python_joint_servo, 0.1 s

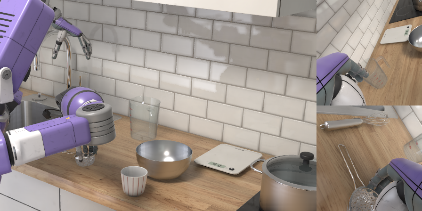R joints 128 -14 -92 95 -109 70 -140, 353 254 47, 12 -21 -97, 35 93 -15, 58, tips 15 9 124, 21 82 125, 4 82 125, -12 77 122. L joints 79 120 -14 96 119 -87 -1, 318 483 330, 0 0 -100, -100 0 0, 96, tips 15 12 123, 21 -106 124, 4 -106 125, -13 -107 122. Torso joints 383. Camera 282 -1371 730, 18 94 -30, 98 -18 4
right.servo_j([2.237, -0.243, -1.611, 1.653, -1.895, 1.214, -2.441])
right.gripper.move(0.058)
right.move_thumb(0.015, 0.009, 0.124)
right.move_index(0.021, 0.082, 0.125)
right.move_middle(0.004, 0.082, 0.125)
right.move_ring(-0.012, 0.077, 0.122)
left.servo_j([1.370, 2.089, -0.236, 1.684, 2.073, -1.512, -0.016])
left.gripper.move(0.096)
left.move_thumb(0.015, 0.012, 0.123)
left.move_index(0.021, -0.106, 0.124)
left.move_middle(0.004, -0.106, 0.125)
left.move_ring(-0.013, -0.107, 0.122)
torso.move(0.383)

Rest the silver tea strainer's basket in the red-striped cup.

right.servo_j([2.277, -0.240, -1.561, 1.642, -1.844, 1.247, -2.467])
right.gripper.move(0.043)
right.move_thumb(0.016, 0.021, 0.123)
right.move_index(0.021, 0.075, 0.124)
right.move_middle(0.004, 0.078, 0.125)
right.move_ring(-0.012, 0.076, 0.122)
